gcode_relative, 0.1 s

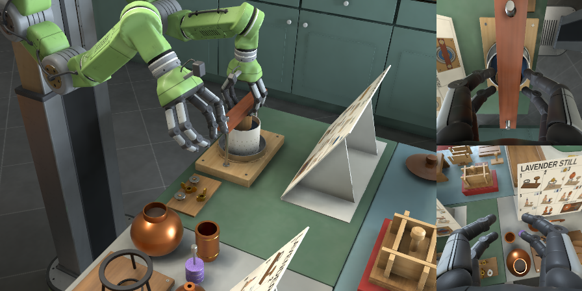R 545 -264 1140, 64 -8 -77, -14 -99 0, 42, tips 18 -29 147, 18 29 147, -18 29 146, -18 -29 147. L 429 142 977, 0 0 -100, -100 1 0, 48, tips 19 32 147, 18 -32 146, -18 -32 147, -18 32 146. Base. Camera 950 -974 1676, -39 73 -56, 88 48 1

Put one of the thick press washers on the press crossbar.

T1 G91 G1 X-4.4 Y5.5 Z-5.5 A-0.1 B0.6 C1.0 S42.4
T2 G91 G1 X0.2 Y-0.2 Z6.9 A0.0 B0.0 C0.0 S48.2
